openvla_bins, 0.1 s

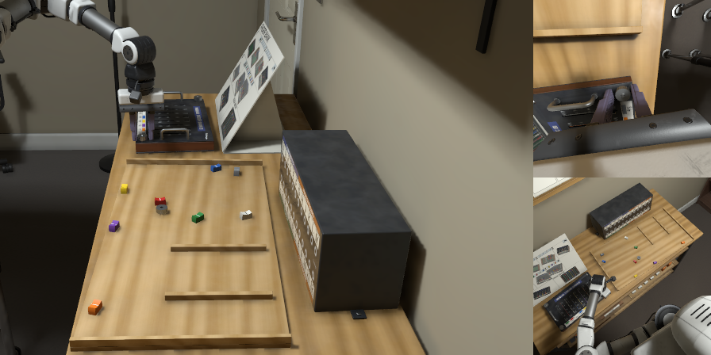R -323 -111 1562, -5 89 44, -96 7 -26, 31. Base. Camera 1462, 5 -89 -45

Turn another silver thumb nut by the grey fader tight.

128 128 128 130 89 108 72 128 128 128
